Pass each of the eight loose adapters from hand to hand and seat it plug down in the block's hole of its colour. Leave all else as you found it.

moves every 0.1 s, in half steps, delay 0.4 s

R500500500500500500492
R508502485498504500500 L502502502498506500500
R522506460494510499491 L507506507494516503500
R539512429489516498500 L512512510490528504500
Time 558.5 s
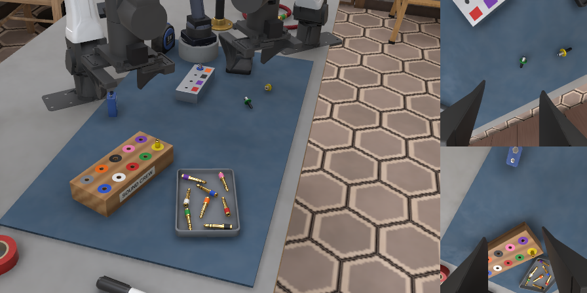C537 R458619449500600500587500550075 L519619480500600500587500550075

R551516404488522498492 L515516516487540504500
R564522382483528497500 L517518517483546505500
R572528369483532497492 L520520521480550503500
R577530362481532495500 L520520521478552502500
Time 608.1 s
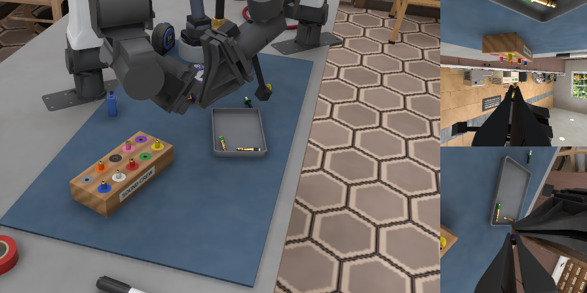C537 R492615440567567532556426536008 L497621441427545449554491416012

R462490488503518532500 L517508505524478496500
R439496484506534560500 L525516502547458492500
R422510484507548578500 L532524497563436490495
R415526488502560589500 L532534499571422488500
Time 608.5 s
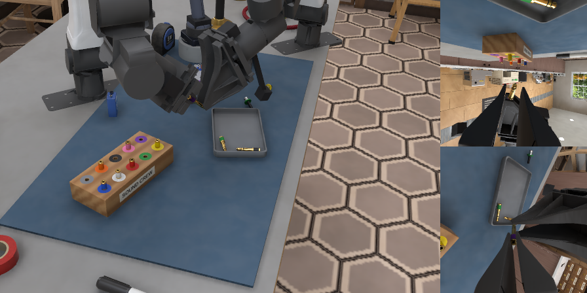C537 R491615440567568532558426536008 L497622441428546449554492416021

R421540491496562584500 L531538501567412487500
R436548492488560575500 L531538501562406486500
R459544497487546557500 L529536501552406483500
R478534500489530534500 L522534500540412483500
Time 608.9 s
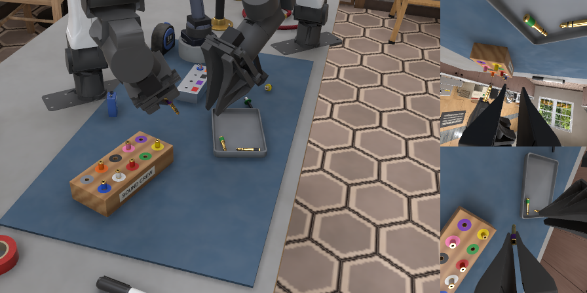C537 R480616437542588521587454517008 L502625441446565447577512437016

R490520500494514515500 L516528501526434488500
R498510500 L509520503515462493500
L502514502508484497500
L500512500504494497500
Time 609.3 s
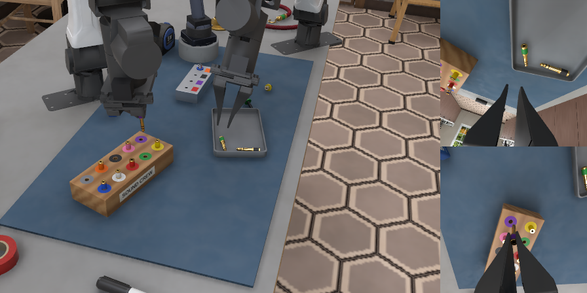C537 R469624436504600507599497485008 L507632441484588455599517497016

L500512500
L500512500502500500500
L502512500502500500500
L500506500
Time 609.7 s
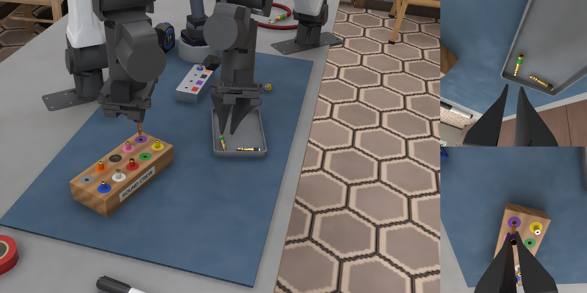C537 R468626436501600505598500482008 L509635441498592462597511522016

hold
hold
R500506502 L498514498502500500500
R500510502 L496526499504500499500
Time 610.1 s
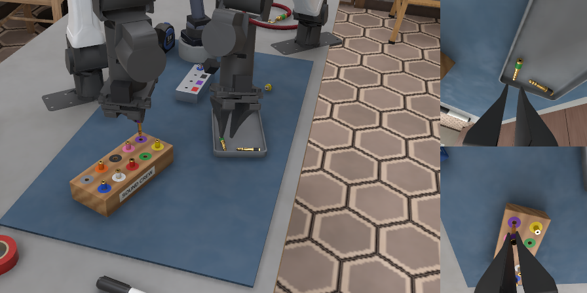C537 R468626436501600505598500482008 L509637441499593463597511523016

R500514502 L498530500504500499500
R500514500500500498500 L498526500504500499500
R500516500 L498520498
R502518502 L500514498502500500500
R500512502
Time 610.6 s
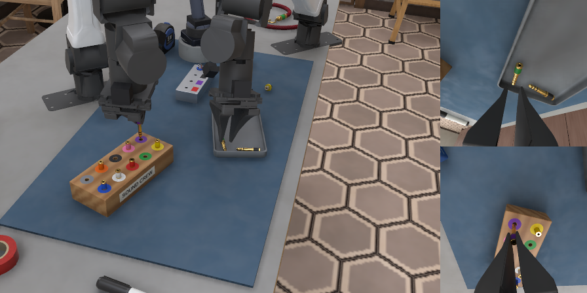C537 R468627436501600505598500482008 L509640441499593464597510523016

hold
R500502502
L498504500500500500484
hold
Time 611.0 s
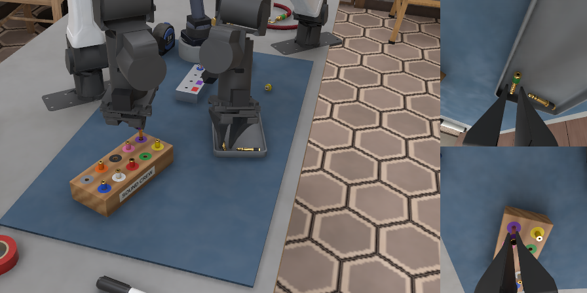C537 R468629436502600505598499482008 L509643441499594466597509523016

hold
L500504500502500500500
hold
L498502500
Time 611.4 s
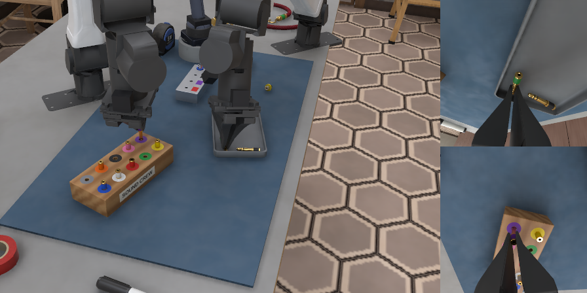C537 R468630436501600505598499482008 L508643441499594466597509523005

hold
hold
R500514500 L500484500498500502500
R498526500500500502500 L498466500497496507500
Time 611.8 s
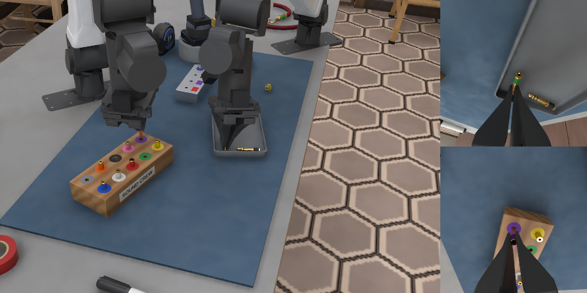C537 R468630436501600505598499482008 L508643441500594466597508523005

R500528500 L490454502505476530500
R500524500500500502511 L482454501515454556500
L476454500531434576500
R500506500500500500500 L469450499542426582500
L465446498552424585500
R500496500 L465446496560424583500
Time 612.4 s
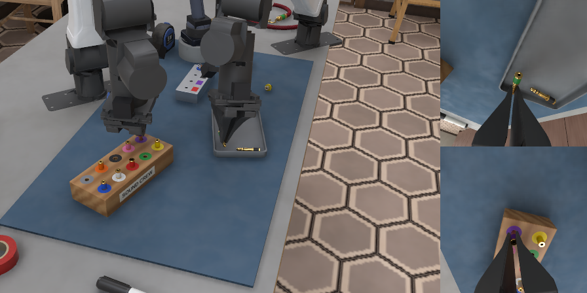C537 R468634436501600505598500482008 L508638441495594466595515528005

R498478502 L469452495561434573500
R505454503498502498500 L471458495557448562500
R530426511486514486500 L479468497544466543500
R560408520475526472506 L488478498529480526500
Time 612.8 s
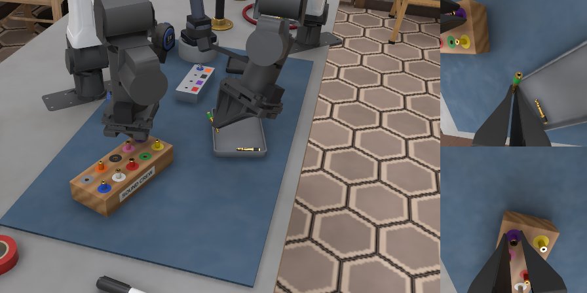C537 R468635436501600505598500482019 L502630442459589479556542572005

R595402535466538455500 L494488499514490512500
R613414544469540448500
R591448536479530461500
R558482519490516477500
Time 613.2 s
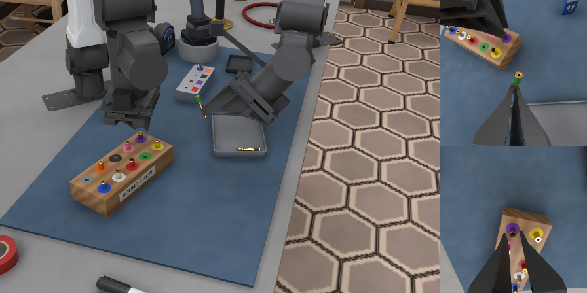C537 R470628437503600502598497479019 L497623441431572489511524596005

R526500508
hold
hold
hold
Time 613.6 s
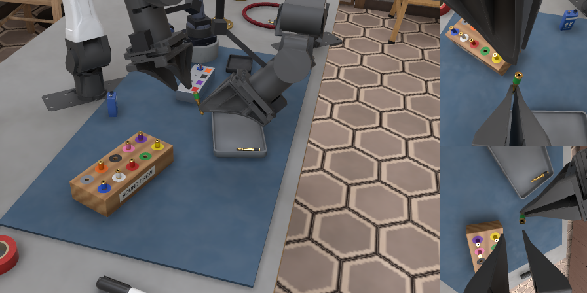C537 R488613443530593479585464462025 L497621441428569491505519598005

R501514496
R505526495498500500496
R507530495
R505524493
R503514495
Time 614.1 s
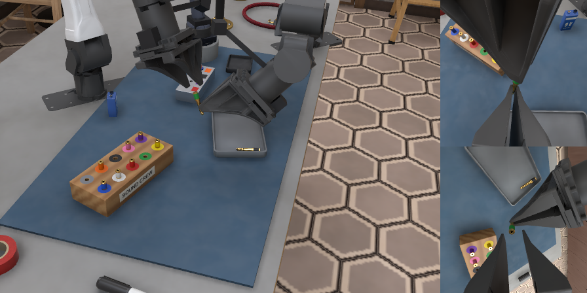C537 R491613444533592478583461460025 L497622441429569491505519598005

hold
hold
R500502500500500500479
hold
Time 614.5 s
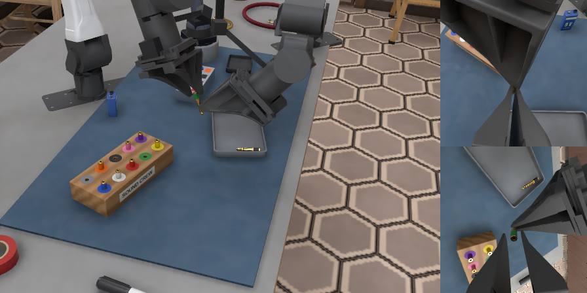C537 R492617443533592477583461460021 L497622441429569491505519598005

hold
hold
hold
hold
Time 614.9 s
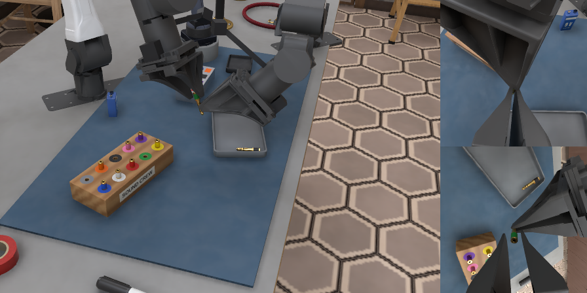C537 R493618443533592477583460461012 L497622441429569491505519598005

L500496498500500502516
hold
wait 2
R489494494503502504500 L502498500
R471480483507506507500 L504498501
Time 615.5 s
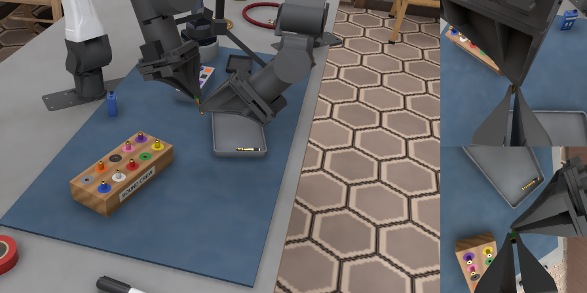C537 R493618443533592477583460461008 L497621441428569491505518598018

R446480458517514517500 L511500502491508497500
R421498426531524529500 L516500501476522492500
R410524411538528536500 L522502500455540487494
R418544418540528536500 L525508502436556482500
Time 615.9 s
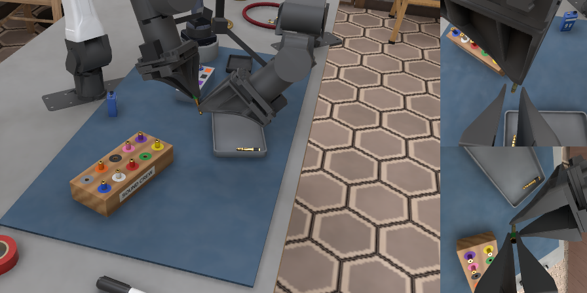C537 R492617443532592477583461460008 L497621441428569491505519598021

R440550441531522527500 L526512500421568478500
R467542469519512517500 L526512500413572476500
R486528486510506509500 L526512498413574474500
R495514495 L528514497416572471500
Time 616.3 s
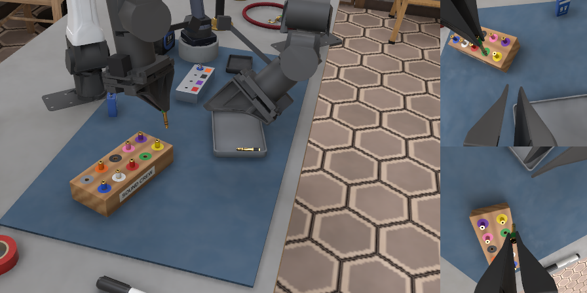C537 R478618429511599492580487442008 L500621441430571489523536590015

R500506498 L528514497422574468500
L526512498427576463500
L524514498433576460500
L524514500437578460500
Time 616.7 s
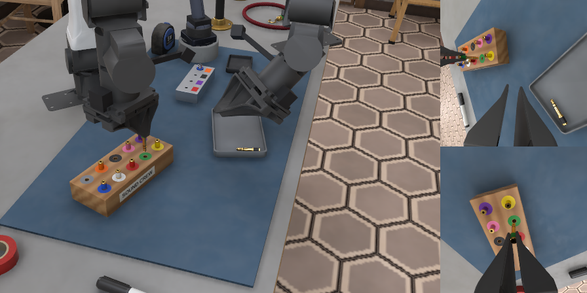C537 R472625423500600504576502435008 L504623441435574481564566540015

L524516500443580459500
L525518502450580456500
L523518502456582455500
L523518502460584456500
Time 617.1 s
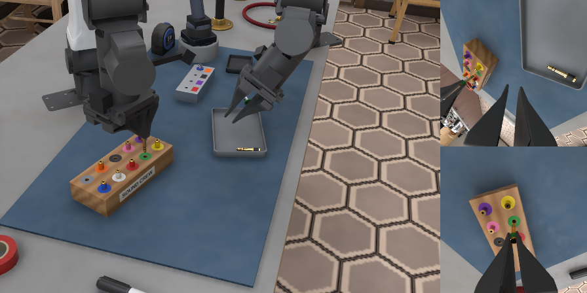C537 R472625423500600504576503435008 L509626441443578475582552474015

L521518503467588457500
L519520503470590456500
L517520503477584461500
L512520502485574468500
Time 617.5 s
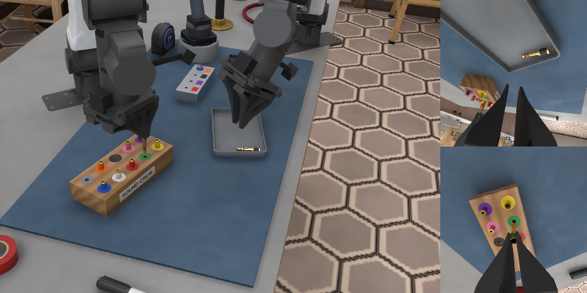C537 R472625423500600504576503435008 L514629441453585477562513423015

L509516503492552477500
L504512501496528488500
L502510502
L500514502502502498500
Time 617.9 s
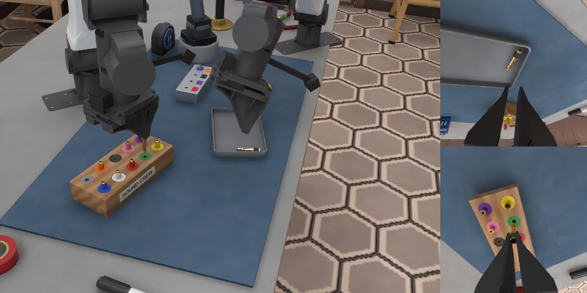C537 R472625423500600504576503435008 L517633441466593483511486402015

L500512500
L502510500502500500500
L500508500502500500500
hold
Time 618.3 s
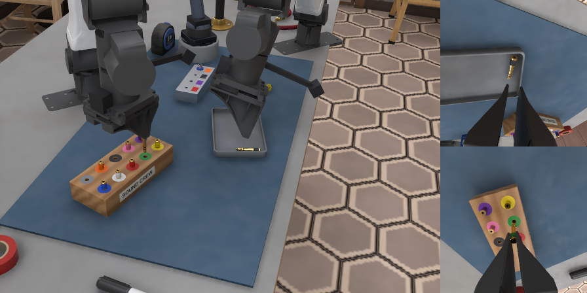C537 R472625423500600504576503435008 L518635442470595487493484402015

hold
hold
R500506500 L500516500502500500500
R500512500 L498530500504500499500
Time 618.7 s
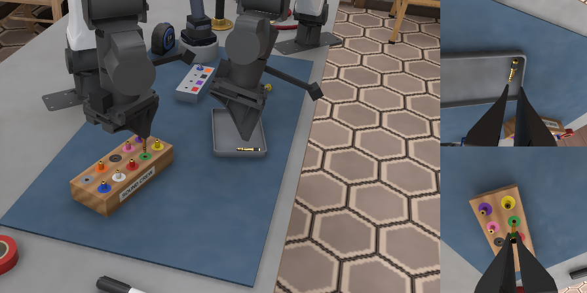C537 R472625423500600504576503435008 L518637442471595488493485401015

R498516498 L498534500504500497500
R500516498 L500528500504500497500
R500516500 L500520502
R500518500 L500514502502500500500
hold
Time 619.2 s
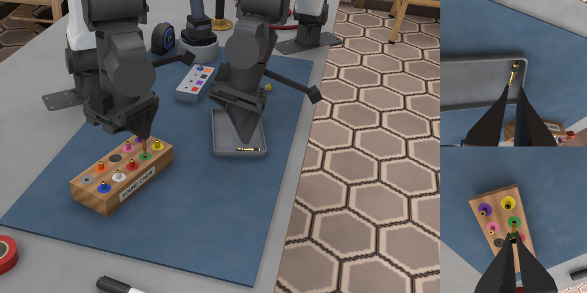C537 R472626423500600504576503435008 L518640442471595489493486401015

L500506500502500500500
R498502500
L498504500502500500485
hold
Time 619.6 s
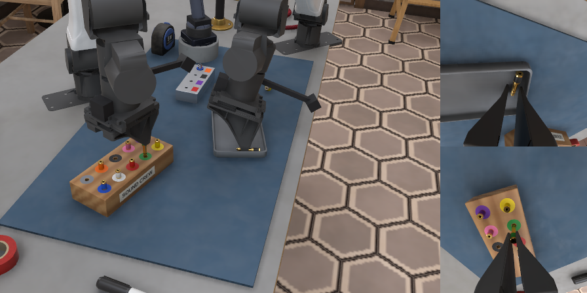C537 R472629423500600504576502435008 L518643442472596490493488401015

hold
hold
hold
L500506500
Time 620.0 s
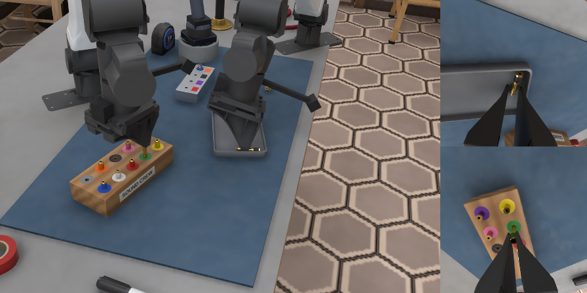C537 R472629423500600504576502435008 L518643442472596491493489401011

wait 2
R500514502 L500486500496500503500
R500526502 L500468498495496505500
R498530500 L495462497498476514500
R498524500502500500511 L491470497508452523500
R498516502 L488476498517432532500
L486474498522422537500
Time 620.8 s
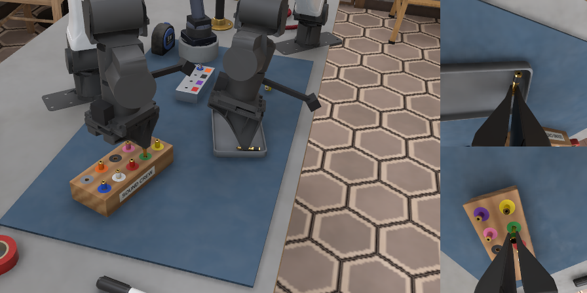C537 R472631423500600504576502435008 L518642442472595490493488401005

R500502500 L484474499527420540500
R502496500 L482476499531422543500
R500476500 L482478499537424542500
R500460502500498498500 L482478501543428542500
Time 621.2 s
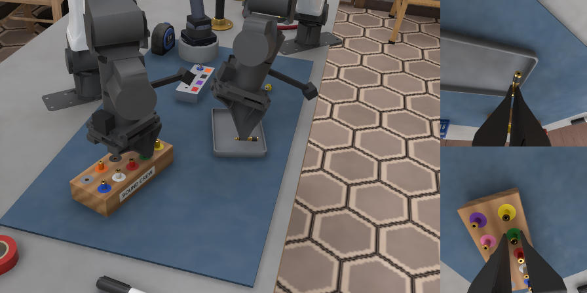C537 R472635423500600504576503434019 L517637442461591485527495404005

R507452507499492496500 L482478501549430541500
R514456514499486492506 L482480499554432542500
R522458521498480490500 L480482499559434539500
R529460530496476488500 L480480499563436538500
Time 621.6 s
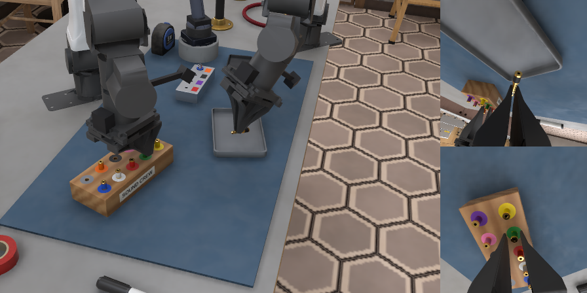C537 R472632423500600505576503435019 L513633442447582481567527431005

R534460533496474487500 L479482497567438536500
R538462534496472487500 L480484499571440535500
R540464536498472488500 L482484499578442532500
R541466538498474488500 L482484499584442529500
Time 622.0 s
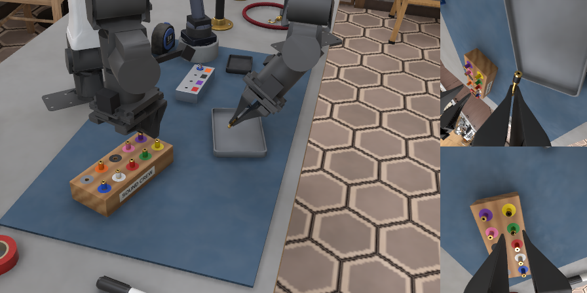C537 R475624426505600504582498442025 L510629442435574483576563481005

R541468538498474486500 L480484501589444524500
R541472540496474487500 L480484503594444519500
R541474540496474487500 L481484505600446514500
R543476538496474488500 L483486505601446512500
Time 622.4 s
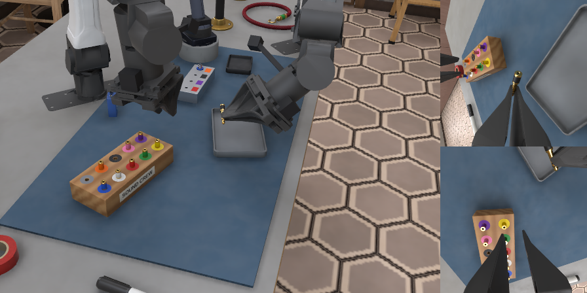C537 R482617432512599503590490457025 L506626442425565488556572541005

R540484534496476488500 L484488503589452512500
R535492529496482490500 L486488500571460513500
R523498518497490494500 L490488500548470510500
R514504510 L492492501530482507500
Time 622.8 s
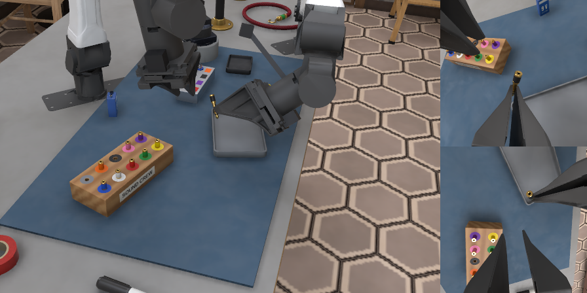C537 R489612440520598504595481473025 L503623443420560499525535590005

L496494501
L498496500
L498496500502498500500
hold
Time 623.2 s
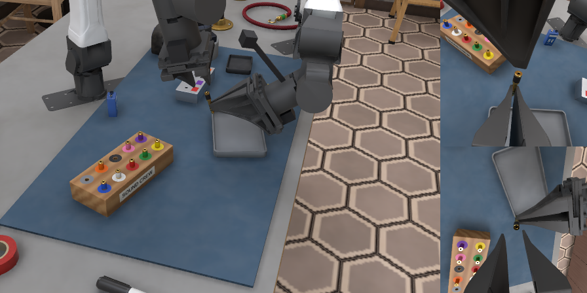C537 R495611444525597504596476483025 L500621443416554503500494600005

hold
hold
R506514499502500498500
R512526498
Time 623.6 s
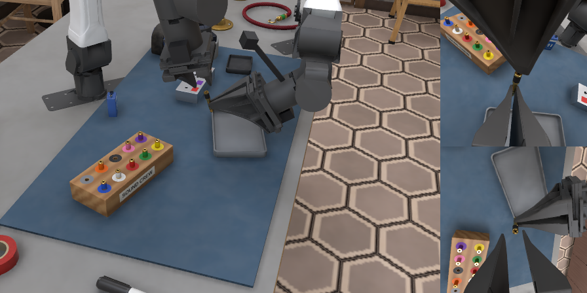C537 R495612445525597504596476484025 L500621443415553503498490600005

R512530500502500498500
R510524500502500498500
R506516501
hold
hold
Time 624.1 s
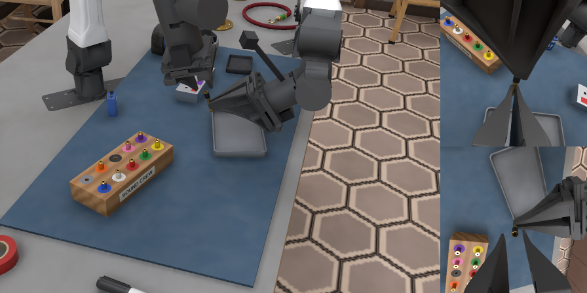C537 R496614445526597505596476484025 L500621443415553503498490599005

R500500500500500500475
hold
hold
hold
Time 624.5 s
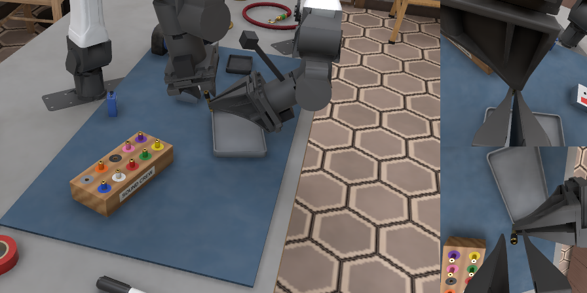C537 R497617445526596505595475484025 L500621443415553503498490599005

hold
hold
L498498500500500500516
hold
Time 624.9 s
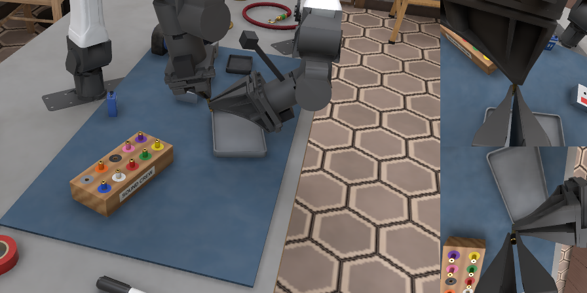C537 R497617445526596505595475484008 L500621443415553503498490599005

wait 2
R489494496 L508496511
R471480484501504504500 L521492529500500498500
R440476469499508508500 L533490555500502490500
R409484450501514516500 L547488577499500480500
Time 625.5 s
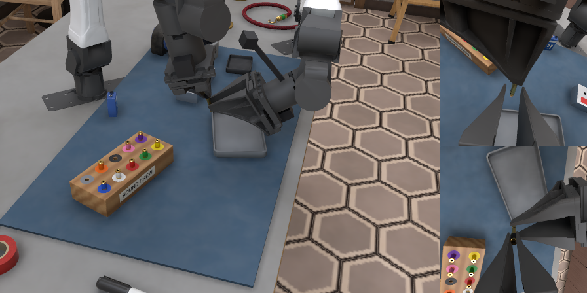C537 R497617445526596505595475484008 L500621443415553503498490599021

R384502434502518522500 L555492600499500470515
R372518426502522526500 L558496616500500465500
R377534427502522526500 L559498622502502463527
R394548436504520524500 L559500624502502463500
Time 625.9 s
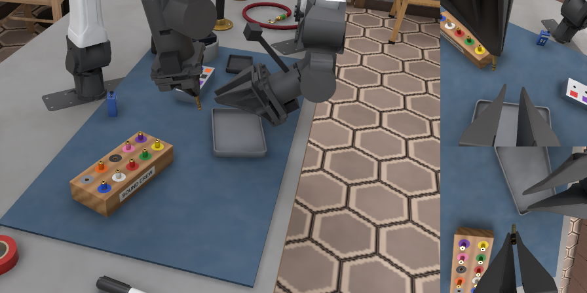C537 R490614440523597504596478480008 L504619450417556503498491600021

R423550454503516518500 L550500607503502469500
R453542473502510512500 L535502579502502477500
R478526489 L520502547502502488500
L510500523503500493500
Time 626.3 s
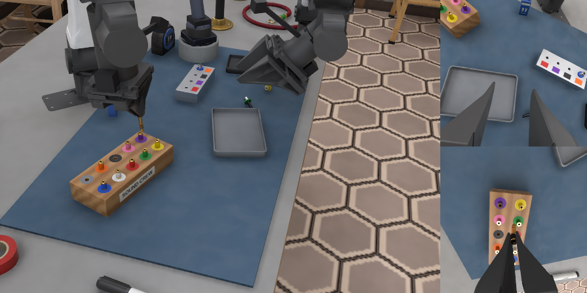C537 R468618427507600503594494467008 L515618471432573503496492600050

hold
R500502500
hold
R500506498
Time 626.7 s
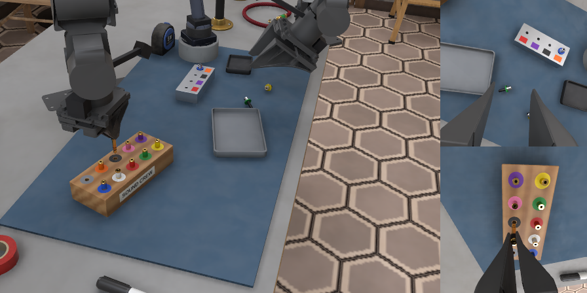C537 R460625422501600504592501461008 L521619484442581505496491600050

R500512500
R500514500498500500500
R500516500
R500516500
R498518500
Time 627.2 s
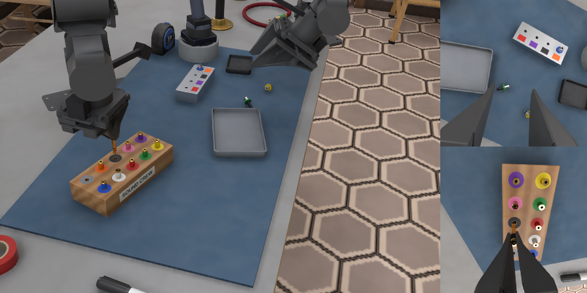C537 R460625422501600504592501461008 L521619485442581505496491599050

R498516502
hold
hold
hold
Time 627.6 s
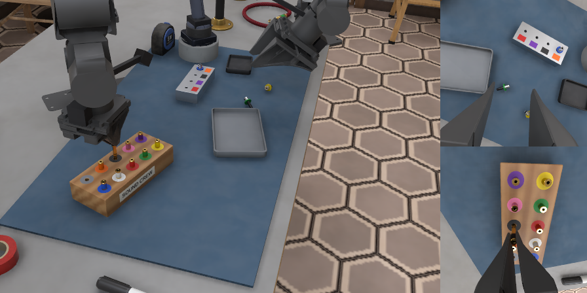C537 R460628422501600503592500461008 L521619485442581505496491599050

R498512502
R498524500
R500528500
R500522502502500500511
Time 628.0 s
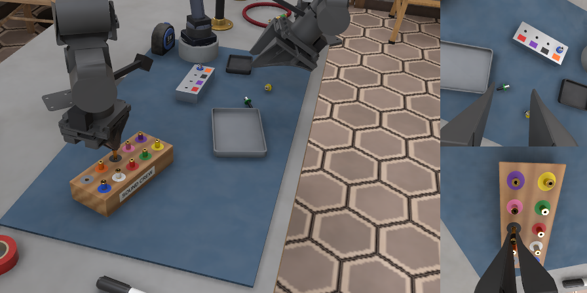C537 R460630421501600503592500461008 L521619485442581505496491599050

R498514502
hold
hold
hold
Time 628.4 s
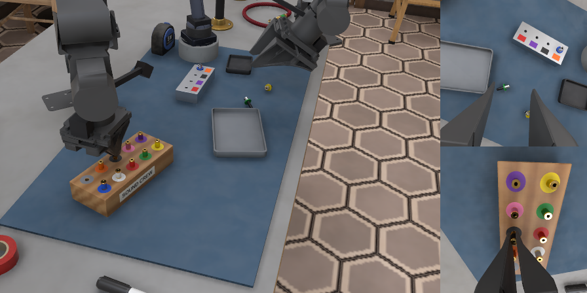C537 R460634421501600503592500461008 L521619485442581505496491599050

R500500500
R500496500
R500480500
R507462503500498500500
R536456524500490500500
R570462553500482500496
R600478581500474502500
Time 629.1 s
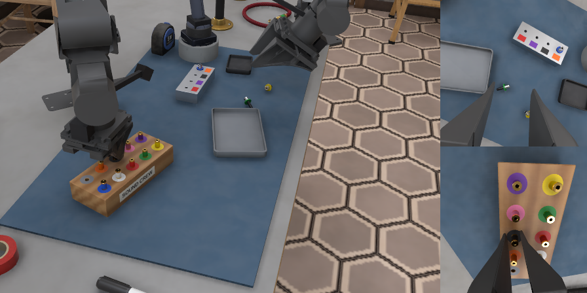C537 R459635422501600503592501461019 L521619485442581505496491599050

R615494595500472502500
R622510600502470502500
R620520598502470502500
R610532587502472502500
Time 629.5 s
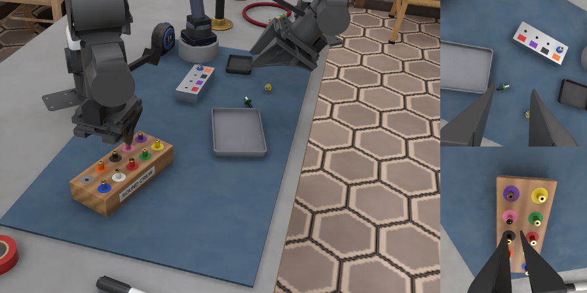C537 R466628426501600504594500466015 L521619485442581505496491599050

R591542574500476502500
R561540551500484500500
R533532529500492500500
R512518510
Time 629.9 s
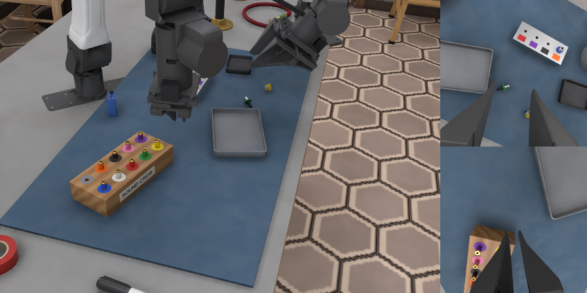C537 R488629444500600504599501485015 L521619485442581505496491599050

hold
hold
hold
R500514500
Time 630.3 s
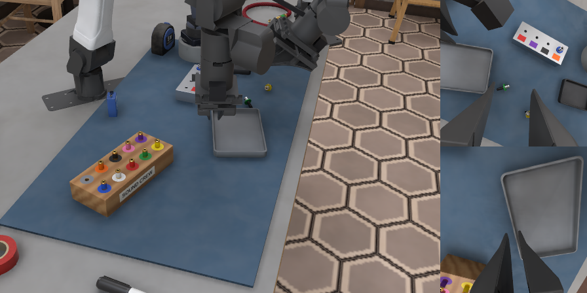C537 R500636454499600504600501497015 L521619485442581505496491599050

R500524500
R500532500
R502530500
R500522500
hold
